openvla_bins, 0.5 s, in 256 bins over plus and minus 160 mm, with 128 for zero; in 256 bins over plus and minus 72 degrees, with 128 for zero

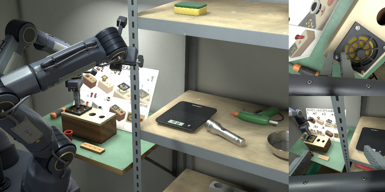R -70 -107 1274, 7 12 99, 99 12 -9, 110. L -308 27 1886, 2 92 39, -7 39 -92, 14. Base. Camera 876, -2 -92 -39

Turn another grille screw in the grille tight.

128 128 128 128 128 128 255 128 128 128 128 128 128 0 128 128 128
